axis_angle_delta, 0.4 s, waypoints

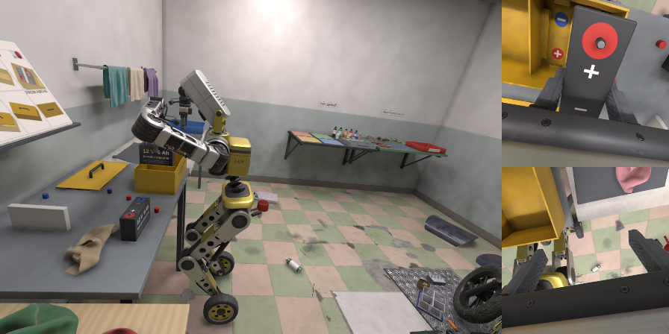R 254 -320 1081, 0 0 -100, 0 -100 0, 110. L 328 56 1040, 0 0 -100, 4 100 0, 51. Base. Camera 70 1156 1400, -17 -92 -35, -98 13 13

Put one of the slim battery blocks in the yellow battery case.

right position: -0.1 0.0 0.0; rotation: 0.07 -0.96 -0.27 0.1
left position: -0.1 0.0 -8.4; gripper: 4.1
